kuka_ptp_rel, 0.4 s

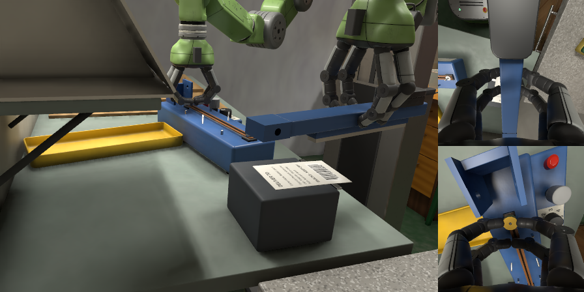R joints -21 14 29 72 122 148 -24, 527 -19 70, 1 3 -100, -97 25 0, 16, tips 18 -17 130, 18 16 130, -18 7 126, -18 -7 126. L joints 26 -7 82 39 117 151 1, 483 396 160, 0 0 -100, 1 100 0, 29, tips 19 22 146, 18 -23 146, -18 -23 146, -18 22 146. Torso joints 819. Base. Camera 926 731 292, -50 -79 -35, -85 52 5

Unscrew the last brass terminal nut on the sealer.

R: PTP_REL {A1 -0.20, A2 -5.53, A3 10.13, A4 -6.25, A5 0.49, A6 -0.47, A7 -42.32}
R: GRIP(1.1)
R: SET_thumb({thumb_x 0.0, thumb_y -2.7, thumb_z 1.5})
R: SET_index({index_x 0.0, index_y 4.1, index_z 2.7})
L: PTP_REL {A1 -0.01, A2 0.12, A3 -0.11, A4 -0.05, A5 0.02, A6 -0.03, A7 0.04}
L: GRIP(14.2)
